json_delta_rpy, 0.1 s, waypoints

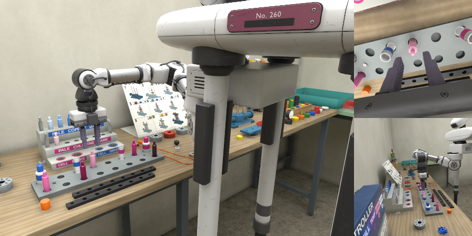R 606 182 957, 0 0 -100, -12 -99 0, 34. Base. Camera -190 576 1292, 67 -69 -28, -72 -69 0

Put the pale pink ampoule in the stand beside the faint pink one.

{"arm": {"position": {"x": 0.0, "y": -0.1, "z": -13.4}, "rotation": {"roll": 0.2, "pitch": -0.4, "yaw": 0.5}}, "base": {"forward": -0.6, "left": 0.3, "turn_left": 0.0}}
